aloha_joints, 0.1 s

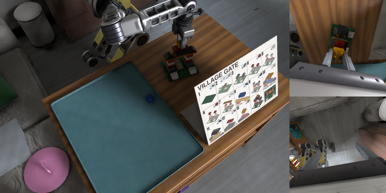R joints 43 97 -22 128 -73 103 -144, 281 -370 887, 0 0 -100, 0 -100 0, 110. L joints 136 51 40 107 61 93 -7, -117 524 945, 0 1 -100, 28 96 1, 31. Torso joints 239. Base. Camera 408 1064 1735, -25 -44 -86, -83 56 -4
[2.366, 0.884, 0.690, 1.873, 1.068, 1.616, -0.127, 0.28, 0.745, 1.700, -0.391, 2.231, -1.270, 1.790, -2.518, 1.00, 0.239, 0.000, 0.000, 0.000]

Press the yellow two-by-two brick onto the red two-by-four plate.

[2.363, 0.884, 0.698, 1.878, 1.071, 1.608, -0.127, 0.19, 0.745, 1.700, -0.391, 2.231, -1.270, 1.790, -2.519, 1.00, 0.239, 0.000, 0.000, 0.000]
